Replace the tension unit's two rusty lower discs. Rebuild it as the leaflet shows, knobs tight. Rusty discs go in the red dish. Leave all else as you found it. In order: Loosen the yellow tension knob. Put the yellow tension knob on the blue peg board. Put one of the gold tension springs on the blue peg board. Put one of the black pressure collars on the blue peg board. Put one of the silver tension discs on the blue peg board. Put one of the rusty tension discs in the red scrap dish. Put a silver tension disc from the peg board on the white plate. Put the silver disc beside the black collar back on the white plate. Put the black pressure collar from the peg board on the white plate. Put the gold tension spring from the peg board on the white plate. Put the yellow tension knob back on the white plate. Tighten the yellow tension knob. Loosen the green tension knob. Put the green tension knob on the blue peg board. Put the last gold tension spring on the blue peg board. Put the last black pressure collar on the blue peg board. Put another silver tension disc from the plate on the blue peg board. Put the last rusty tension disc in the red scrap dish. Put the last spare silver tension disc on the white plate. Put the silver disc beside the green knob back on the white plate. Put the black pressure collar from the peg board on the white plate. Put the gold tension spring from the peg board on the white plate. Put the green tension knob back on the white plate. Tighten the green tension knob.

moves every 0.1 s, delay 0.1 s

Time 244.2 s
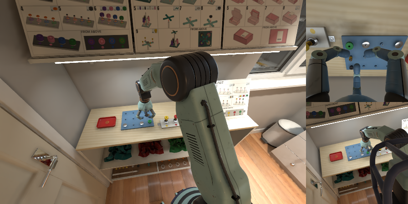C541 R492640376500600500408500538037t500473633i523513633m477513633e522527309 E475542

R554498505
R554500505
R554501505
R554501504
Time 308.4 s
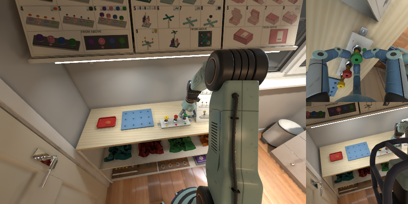C541 R559648380499600499502499400031t500476632i520512632m480511632e547528315 E475542

R500500501500478500500i501500501
R499501500500459500500
R499500500500450500500
R500500500501448500500
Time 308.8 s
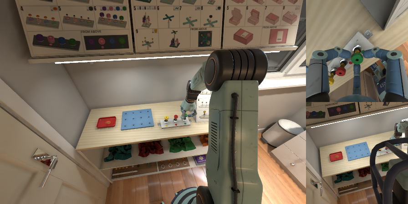C541 R558648380500600499551499414033t500476632i521512633m479512632e547529315 E475542

R500500501501449500500
R500500500500448500500
R500500500500448500500
R500500500500448500500
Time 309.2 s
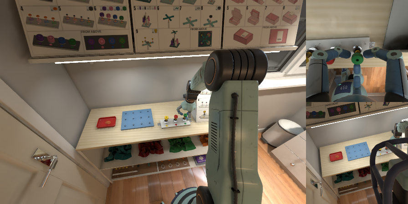C541 R558648380500600499594500465033t500476632i521512633m479512632e547529315 E475542

R500500500500448500500
R500500500500448500500
R500500500500449500500
R500500500500448500500
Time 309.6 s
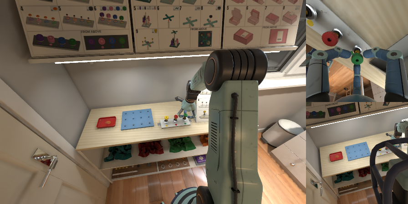C541 R558648380500600499591500542033t500476632i521512633m479512632e547529315 E475542

R500500500500448500500
R500500500500448500500
R500500500500449500500
R500500500500447500500
